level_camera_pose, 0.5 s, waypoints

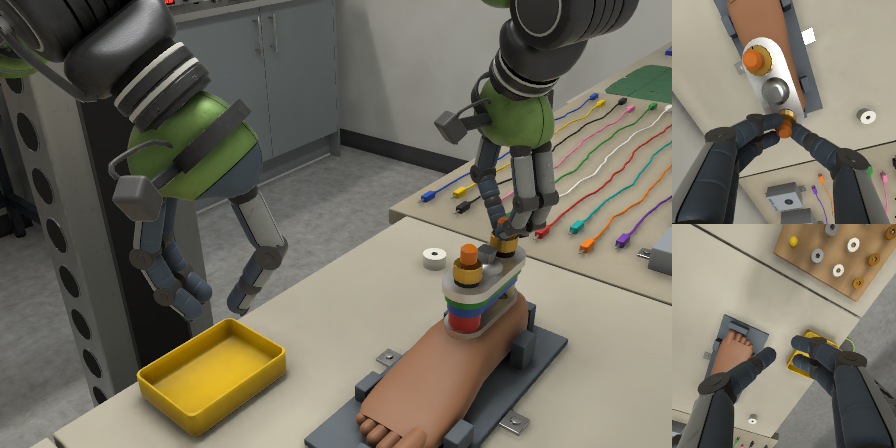R -101 264 396, 0 100 0, -99 0 17, 17, tips 0 -17 145, 12 16 147, -12 16 147. L 166 305 573, 3 100 -7, -37 7 93, 7, tips 0 14 144, 12 -10 144, -12 -11 146. Base. Camera 464, -2 47 88, 100 4 0
R475566349500600500401500517017t500500500i500500500m500500500 L541576393503600493463507593007t500500500i500500500m500500500 B500500500

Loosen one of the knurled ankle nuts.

Rt500500501 L541578393505600497420506560000t500489496i500502499m500507497
